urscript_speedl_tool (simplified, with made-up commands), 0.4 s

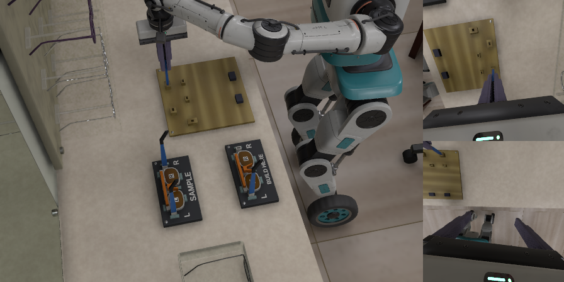R 48 1055 1400, 0 100 0, -9 0 100, 128. L -139 1207 1090, 0 100 0, -98 0 -21, 5. Base. Camera 1302, 0 83 56, 100 1 0

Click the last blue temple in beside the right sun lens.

right: speedl(in_tool([0.000, 0.000, 0.000, 0.00, 0.00, 0.00]), a=5)
right: rq_move(0)
left: speedl(in_tool([0.094, -0.054, -0.122, 0.00, 0.00, 0.56]), a=5)
left: rq_move(255)
set_base([0.000, 0.000, 0.000])
